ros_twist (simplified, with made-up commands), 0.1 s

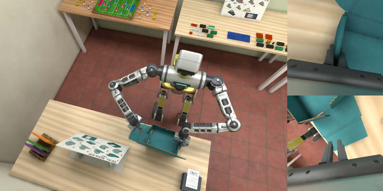R 411 -243 873, -4 16 -99, 91 -40 -11, 13. L 478 80 816, 50 -5 -86, -10 -99 0, 9. Base. Camera 752 -83 2188, -41 -13 -90, -24 97 -2

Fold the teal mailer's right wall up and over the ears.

right_twist: {linear: {x: 0.002, y: -0.060, z: -0.015}, angular: {x: 0.29, y: 0.16, z: -0.65}}
right_gripper: {position: 0.009}
left_twist: {linear: {x: 0.000, y: 0.000, z: 0.000}, angular: {x: 0.00, y: 0.00, z: 0.00}}
left_gripper: {position: 0.000}
cmd_vel: {linear: {x: 0.000, y: 0.000}, angular: {z: 0.00}}
